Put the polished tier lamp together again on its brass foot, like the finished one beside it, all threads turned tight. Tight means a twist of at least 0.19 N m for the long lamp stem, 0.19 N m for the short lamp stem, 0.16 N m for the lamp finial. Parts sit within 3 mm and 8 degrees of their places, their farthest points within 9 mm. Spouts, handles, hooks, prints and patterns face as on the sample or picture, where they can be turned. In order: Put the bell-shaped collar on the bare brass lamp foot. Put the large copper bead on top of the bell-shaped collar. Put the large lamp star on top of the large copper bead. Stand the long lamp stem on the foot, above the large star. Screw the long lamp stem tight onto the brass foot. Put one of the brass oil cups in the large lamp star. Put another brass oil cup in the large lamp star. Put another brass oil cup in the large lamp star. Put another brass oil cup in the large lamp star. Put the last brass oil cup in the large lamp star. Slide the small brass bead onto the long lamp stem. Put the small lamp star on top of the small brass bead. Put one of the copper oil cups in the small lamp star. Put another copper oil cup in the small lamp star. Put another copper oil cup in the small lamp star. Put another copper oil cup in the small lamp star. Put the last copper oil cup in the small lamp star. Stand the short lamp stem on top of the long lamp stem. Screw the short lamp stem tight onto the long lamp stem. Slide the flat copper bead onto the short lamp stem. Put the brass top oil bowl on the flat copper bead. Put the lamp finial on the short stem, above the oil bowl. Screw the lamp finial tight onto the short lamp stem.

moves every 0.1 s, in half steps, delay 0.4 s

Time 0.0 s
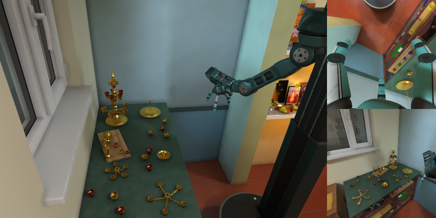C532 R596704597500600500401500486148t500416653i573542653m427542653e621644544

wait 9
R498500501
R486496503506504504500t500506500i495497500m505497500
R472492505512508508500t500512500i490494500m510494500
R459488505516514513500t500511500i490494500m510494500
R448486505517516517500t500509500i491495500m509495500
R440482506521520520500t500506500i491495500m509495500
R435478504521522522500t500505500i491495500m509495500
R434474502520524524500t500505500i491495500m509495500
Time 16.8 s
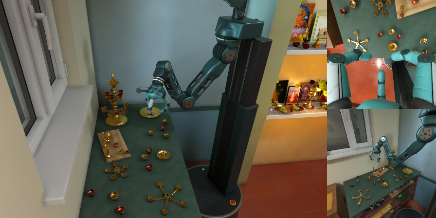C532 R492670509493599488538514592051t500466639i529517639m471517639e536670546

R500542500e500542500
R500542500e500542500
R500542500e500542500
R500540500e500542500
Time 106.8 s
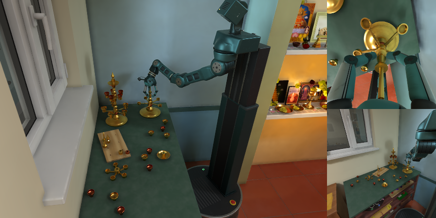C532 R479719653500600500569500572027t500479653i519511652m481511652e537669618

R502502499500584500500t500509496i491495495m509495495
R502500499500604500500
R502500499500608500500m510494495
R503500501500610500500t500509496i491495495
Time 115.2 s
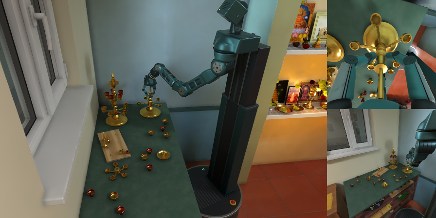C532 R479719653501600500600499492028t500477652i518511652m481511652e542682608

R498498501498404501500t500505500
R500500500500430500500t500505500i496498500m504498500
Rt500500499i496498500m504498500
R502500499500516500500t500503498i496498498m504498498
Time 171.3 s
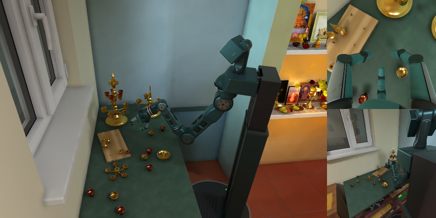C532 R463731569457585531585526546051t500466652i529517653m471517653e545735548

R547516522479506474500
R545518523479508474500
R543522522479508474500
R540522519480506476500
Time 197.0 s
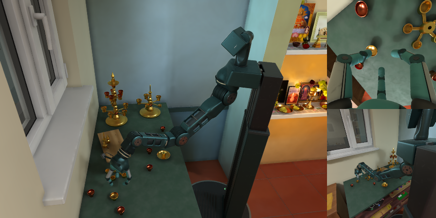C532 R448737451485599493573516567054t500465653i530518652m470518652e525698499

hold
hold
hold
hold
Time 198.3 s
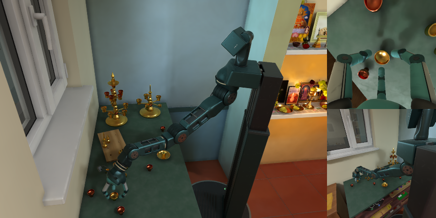C532 R445750444484598491571518568053t500465653i530517652m470517652e523692495

hold
Rt500501500i496498500m503498500
Rt500502499i498499499m502499499
Rt500505498i494496497m506496497
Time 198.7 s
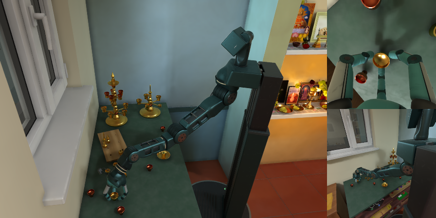C532 R445753444484598491571518568041t500471652i524514652m475514651e523691495

Rt500509497i490494496m510494496
R501498502i490494496m510494496
R502486506
R504476516501502502500
R509472539501504502500i490494496
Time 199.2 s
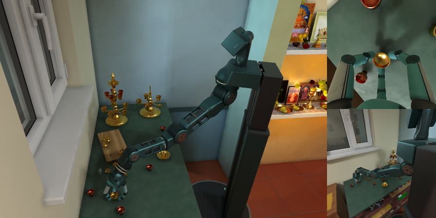C532 R445753444484598491571518568037t500473652i523513652m477514652e523691495

R517474564500506500500
R525476587499510498500
R528476601499512498500
R531476608500514500500
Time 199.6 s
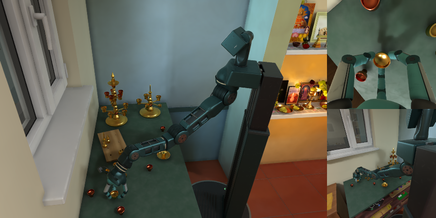C532 R445751445483598491572518567036t500474652i523513652m477513652e524694496

R530476609500514500500
R530478611502514499500
R530480611501516497500
R530480611501518497500
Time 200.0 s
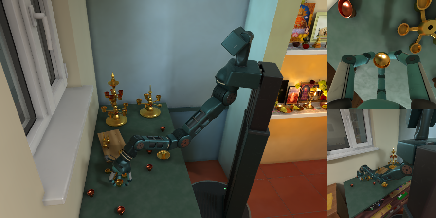C532 R450745462483598492576519562036t500474652i523513652m477513652e530709506

R530480611500518500500
R530480611500518500500
R530482611502520499500
R530480611501522497500
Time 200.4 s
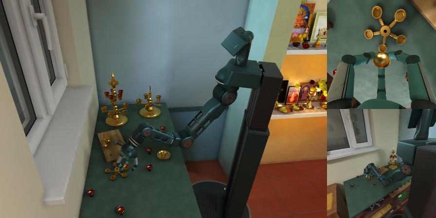C532 R456741485481598494582519554036t500474652i523513652m477513652e536718517

R530482609501522497500
R528482611502522499500
R528482611502524499500
R530482611500524500500
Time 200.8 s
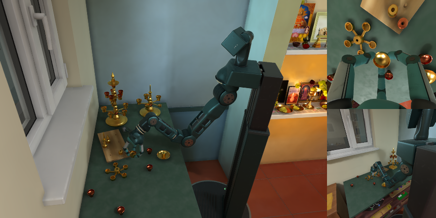C532 R463737508481598496588519543036t500474652i523513652m477513652e541723527

R531482608499524498500
R530482609501526497500
R528482609502526499500
R530484611502526499500
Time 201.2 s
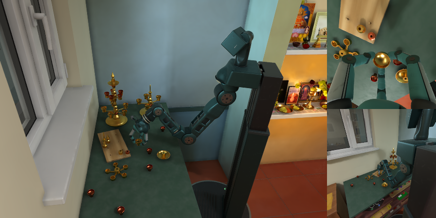C532 R469733531481598499594519527036t500474652i523513652m477513652e544725536

R532484610502526499500
R530482609502528499500
R530484611500528500500
R530484609500526500500
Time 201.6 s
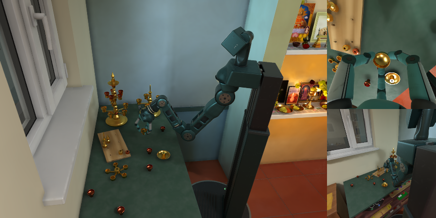C532 R475729554481598502598519510036t500474652i523513652m477513652e545726545

R531484608502526499500
R532484610502526499500
R530484611502524499500
R530486611500522500500
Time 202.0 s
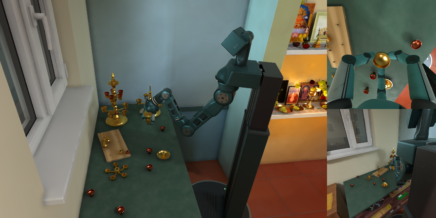C532 R481726578482598506598518490036t500474652i523513652m477513652e546724555

R530486609500522500500
R530486609502522499500
R531488608502522499500
R530490604503520501500
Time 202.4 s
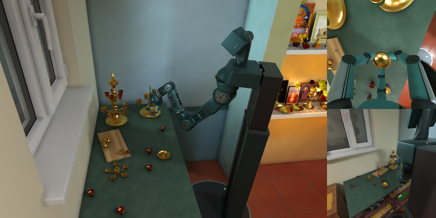C532 R488723601484598509594518473036t500474652i523513652m477513652e547720566

R527492597501518502500
R522500577500514500500
R515508554502510499500
R506518528
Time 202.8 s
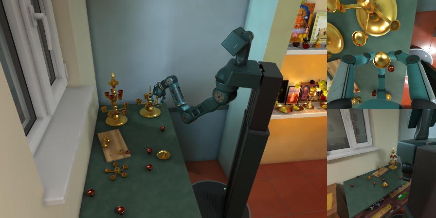C532 R494720624486598512589518458036t500474652i523513652m477513652e548715577

R503522507
R502516499
hold
hold
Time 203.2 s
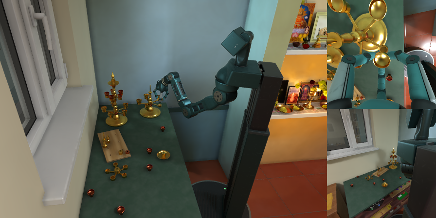C532 R498720641487598513584518449036t500474652i523513652m477513652e550710585

hold
hold
hold
R497508497
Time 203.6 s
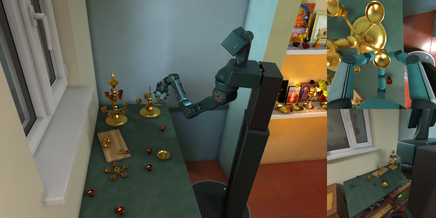C532 R499723642487598514584518448036t500474652i523513652m477513652e551712584

R495516498499500498500
R495520498
R497520499t500505498i492495497m507496498
R500518500t500502499i497498499m502499499
R500514500t500499500i501500500m499500500
R500508500t500499500i501501500
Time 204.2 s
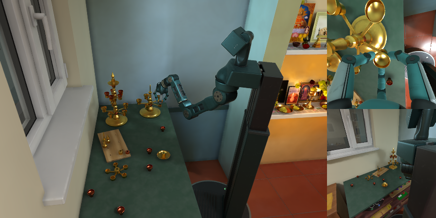C532 R498725642488598514584517448036t500474652i523513652m477513652e551712584

Rt500498500i502501500m499501500
Rt500498500i502501500m498501500
Rt500494500i505503500m495503500
Rt500494500i505503500m495503500
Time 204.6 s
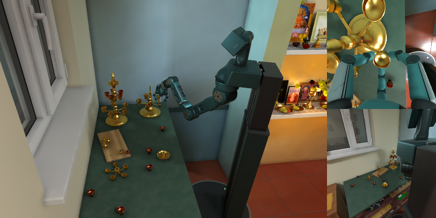C532 R498729642488598513584517448038t500473652i524514652m476514652e552714583

Rt500495500
Rm497501500
Ri501501500
R500498500
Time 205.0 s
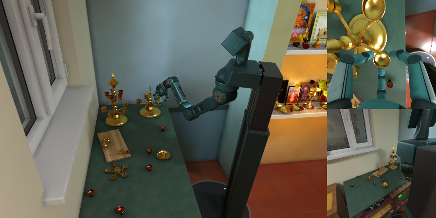C532 R498729642488598513584517448046t500469652i527516652m473516652e552714582

R500484500
R499468498t500502500i498499500m502499500
R495466487500496500500t500504500i496498500m504498500
R487474471499492498500
R473486448499484496500t500504500i496498500m504498500
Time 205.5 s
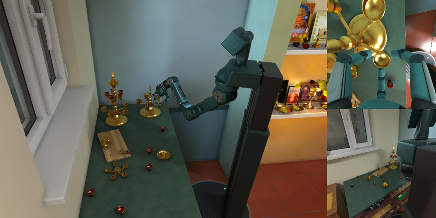C532 R498729642488598513584517448053t500465652i530517652m470518652e552714582

R461494427497478497500t500504500i496498500m504498500
R454502410497474497500t500504500i496498500m504498500
R452504405497472497500t500502500i497498499m503498499
R450506404497470497500t500505498i492496497m507496497
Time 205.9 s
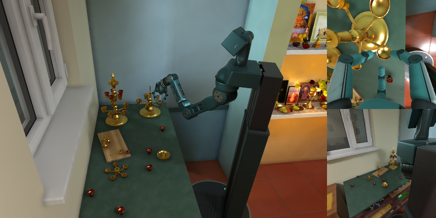C532 R496723638488598513586517452046t500469652i527516652m473516652e550712583

R450508404497470497500t500501500i499499500m501500500
R449512402499468496500t500503499i496498499m504498499
R451512401499468496500t500498502i503502502m497501502
R451510403498470494500t500499501
